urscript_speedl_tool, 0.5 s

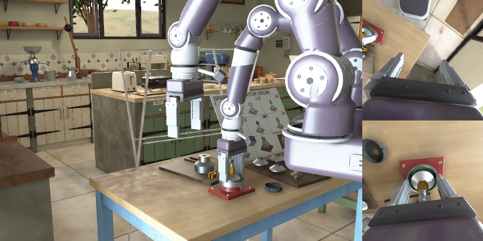R 160 417 1178, 1 100 0, -73 0 -68, 68. L 10 204 921, 0 100 0, -55 0 -84, 94. Base. Camera 1315, 0 20 98, 100 1 0

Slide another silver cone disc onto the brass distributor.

speedl(in_tool([0.002, -0.044, -0.145, -0.02, 0.01, 0.00]), a=5) # right
rq_move(45) # right
speedl(in_tool([0.001, 0.001, 0.000, 0.00, 0.00, 0.00]), a=5) # left
rq_move(0) # left
set_base([0.000, 0.000, 0.000])
